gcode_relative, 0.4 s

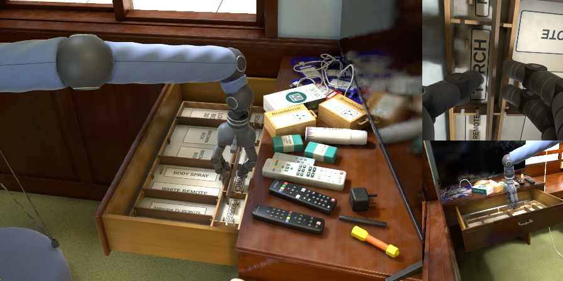R 931 -205 748, -10 3 -99, -95 30 10, 23, tips 0 -24 177, 15 22 178, -15 21 179. Base. Camera 807 -1457 1823, 4 79 -61, 99 -10 -7

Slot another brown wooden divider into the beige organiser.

G91 G1 X0.2 Y-0.3 Z-0.6 A0.0 B0.0 C0.0 S11.0
M100 (thumb) 0.0 6.0 -0.1
M100 (index) 0.0 -6.1 0.1
M100 (middle) 0.0 -6.1 0.0
